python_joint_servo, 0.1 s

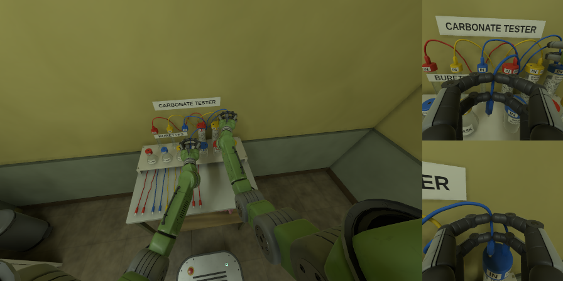R joints -6 28 1 70 105 27 -37, 821 -215 299, 96 -27 0, -27 -96 12, 0, tips 18 -10 132, 18 6 132, -18 6 132, -18 -9 132. L joints -25 -15 40 71 107 29 -32, 668 33 249, 100 -4 -7, -4 -100 1, 0, tips 18 9 132, 18 -6 132, -18 -10 132, -18 6 132. Torso joints 740. Base. Camera 113 -11 827, 68 -9 -73, -13 -99 0
right.servo_j([-0.103, 0.493, 0.020, 1.217, 1.833, 0.475, -0.652])
right.gripper.move(0.000)
right.move_thumb(0.018, -0.010, 0.132)
right.move_index(0.018, 0.006, 0.132)
right.move_middle(-0.018, 0.006, 0.132)
right.move_ring(-0.018, -0.009, 0.132)
left.servo_j([-0.433, -0.253, 0.697, 1.247, 1.872, 0.508, -0.565])
left.gripper.move(0.000)
left.move_thumb(0.018, 0.009, 0.132)
left.move_index(0.018, -0.006, 0.132)
left.move_middle(-0.018, -0.010, 0.132)
left.move_ring(-0.018, 0.006, 0.132)
torso.move(0.740)
base.move(0.000, 0.000, 0.000)

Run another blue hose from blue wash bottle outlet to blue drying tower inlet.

right.servo_j([-0.104, 0.490, 0.014, 1.215, 1.821, 0.475, -0.638])
right.move_thumb(0.018, -0.004, 0.128)
right.move_index(0.018, -0.002, 0.127)
right.move_middle(-0.018, -0.003, 0.127)
right.move_ring(-0.018, 0.000, 0.127)
left.servo_j([-0.432, -0.251, 0.696, 1.244, 1.872, 0.507, -0.565])
left.move_thumb(0.018, 0.002, 0.128)
left.move_index(0.018, 0.005, 0.126)
left.move_middle(-0.018, 0.001, 0.126)
left.move_ring(-0.018, -0.006, 0.125)
